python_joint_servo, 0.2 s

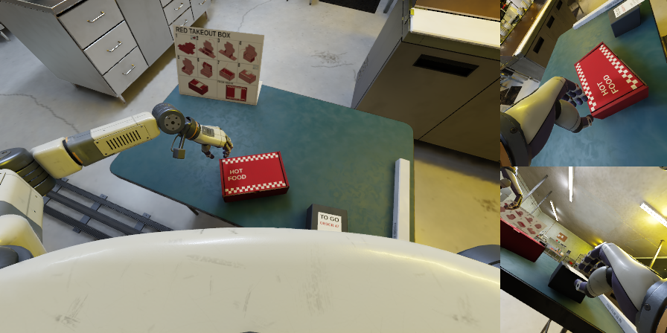R joints -49 35 -50 97 -126 -92 134, 121 -217 836, 85 -14 -51, 50 -7 86, 23, tips 15 28 124, 21 65 125, 4 66 125, -13 66 122, -27 69 109. L joints 53 47 -75 102 83 -50 -35, 472 113 888, 0 0 -100, -18 98 0, 31, tips 15 -24 124, 21 -69 125, 4 -70 125, -13 -71 121, -27 -73 109. Torso joints 781. Base. Head 0 62. Camera 114 0 1473, 47 0 -88, 0 -100 0
right.servo_j([-0.858, 0.613, -0.873, 1.693, -2.197, -1.598, 2.338])
right.gripper.move(0.023)
right.move_thumb(0.015, 0.028, 0.124)
right.move_index(0.021, 0.065, 0.125)
right.move_middle(0.004, 0.066, 0.125)
right.move_ring(-0.013, 0.066, 0.122)
right.move_little(-0.027, 0.069, 0.109)
left.servo_j([0.918, 0.828, -1.316, 1.787, 1.454, -0.869, -0.610])
left.gripper.move(0.031)
left.move_thumb(0.015, -0.024, 0.124)
left.move_index(0.021, -0.069, 0.125)
left.move_middle(0.004, -0.070, 0.125)
left.move_ring(-0.013, -0.071, 0.121)
left.move_little(-0.027, -0.073, 0.109)
torso.move(0.781)
base.move(0.000, 0.000, 0.000)
head.move(-0.001, 1.082)

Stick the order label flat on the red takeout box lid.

right.servo_j([-0.820, 0.597, -0.844, 1.643, -2.168, -1.639, 2.386])
right.move_index(0.021, 0.066, 0.125)
left.servo_j([0.918, 0.830, -1.316, 1.788, 1.454, -0.868, -0.610])
left.move_middle(0.004, -0.069, 0.125)
left.move_little(-0.027, -0.072, 0.109)
